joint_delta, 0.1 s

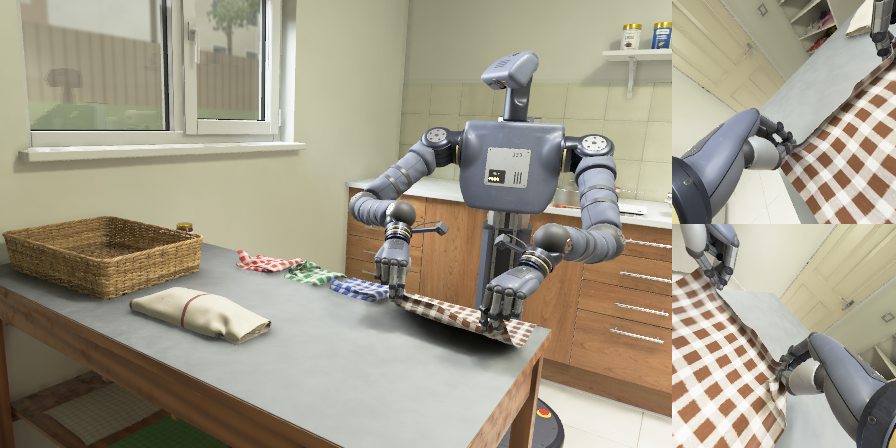R joints 48 32 -53 88 26 -54 37, 680 -146 72, 25 6 -97, 95 20 26, 0, tips 20 50 121, 21 60 126, 5 46 121, -11 43 56, -22 42 51. L joints 51 10 -33 61 36 -50 -6, 746 73 72, 23 -12 -97, -85 45 -26, 0, tips 20 -51 120, 28 -55 126, 5 -39 118, -11 -43 56, -22 -42 51. Torso joints 681. Base. Camera 1728 169 463, -89 -40 -21, -42 91 4

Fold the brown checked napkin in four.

R500501500500500501499500t500526484i499476490m500493495r500500500l501499501 L500500500499499501500500t500476484i491521491m500501498r501501500l501501500 B500500500
